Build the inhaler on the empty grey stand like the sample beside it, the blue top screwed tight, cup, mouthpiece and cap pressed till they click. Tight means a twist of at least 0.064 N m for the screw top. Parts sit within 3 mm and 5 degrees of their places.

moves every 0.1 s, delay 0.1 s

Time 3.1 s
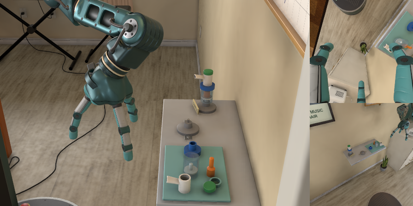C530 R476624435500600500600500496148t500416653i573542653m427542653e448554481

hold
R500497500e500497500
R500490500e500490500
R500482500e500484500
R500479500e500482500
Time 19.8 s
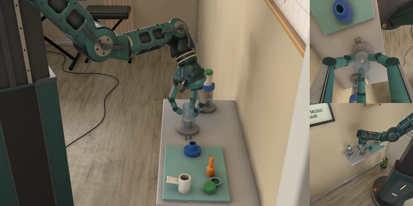C530 R526659520501600501437500578038t500474651i524514652m475514652e462592494

R499488500t500496500i503502500m497501500
R499478499
R500472492t500497500m498501500
R503472483t500497501
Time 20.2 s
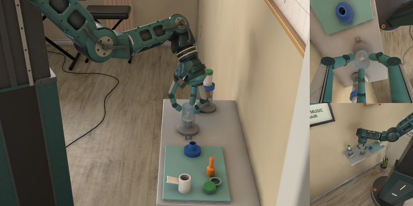C530 R526654520500600500437500578045t500471651i527516652m473516652e461593494

R506478469t500497501i501501500m499501500
R508485457i501501501
R509493449
R509498447t500499500
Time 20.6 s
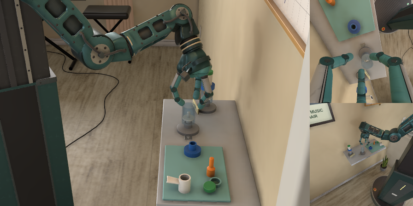C530 R528645508500600501437500578049t500468652i528516652m471517652e460596487

R509502447
R508505448
R509509449
R509512450
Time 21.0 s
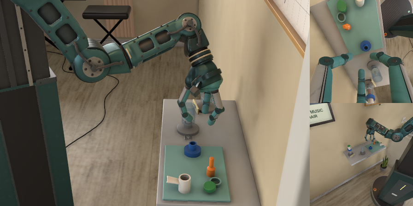C530 R532645485500600501437499578050t500467652i529517653m471517652e459599477

R508516455499500500500
R506519462
R504518476
R502515489
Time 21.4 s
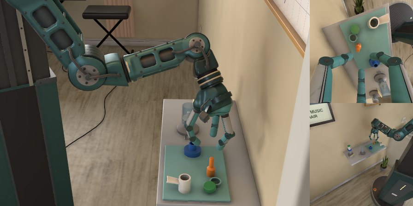C530 R535651466500600500437499578050t500467652i529517653m471517652e459600470

R500509497
hold
hold
hold
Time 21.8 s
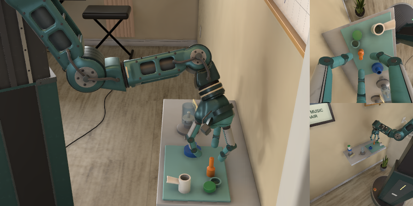C530 R536656463500600500437500578050t500467652i529517653m471517652e459600468

R500508499t500505501i495497500m504498501
R501516499t500510501i490494500m509495501
R501516499t500512500i489494500m510494500
R500510500t500513500i489494500m511493500
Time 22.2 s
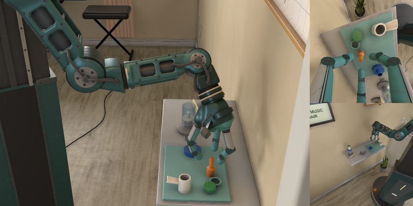C530 R536659463500600500437500578042t500471653i525515653m474515653e459600468

R500505500t500513500i489493500m511493500
Rt500509500i492496500m508495500
Rt500505498i493496497m506496497
Rt500503499i497498499m503498499
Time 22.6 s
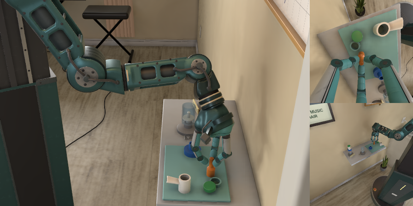C530 R536662463500600500437500578012t500487653i513507653m487508653e459600468

Rt500503499i496498498m504498498
Rt500507497i492495496m508495496
Rt500511495i486492492m514492492
Ri486492492m514492492
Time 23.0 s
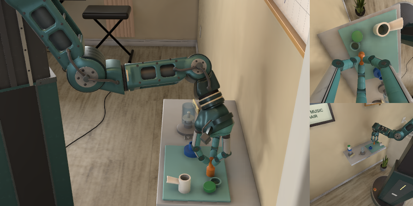C530 R536662462500600500437500578008t500488652i511506652m489507652e459600468

Rt500510495
hold
R500498500
R500489500
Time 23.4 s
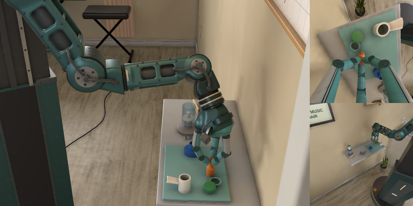C530 R536662462500600500437500578006t500489652i510506652m489506652e459600468

R499479502
R498471509500499500500
R496468519500497500500
R495469531500496500500
